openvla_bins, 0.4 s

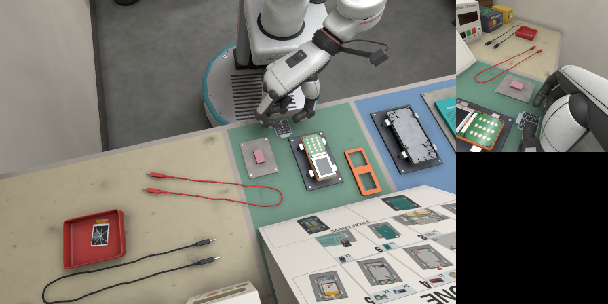R 143 -70 648, 6 68 73, -97 20 -11, 22, tips 24 36 154, 24 97 157, 8 62 105, -14 57 94, -30 55 85. Camera 605, 1 -35 -94

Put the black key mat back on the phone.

128 130 131 128 128 128 42 128 128 128 128 128 128 128 128 128 128 128 128 128 128 128
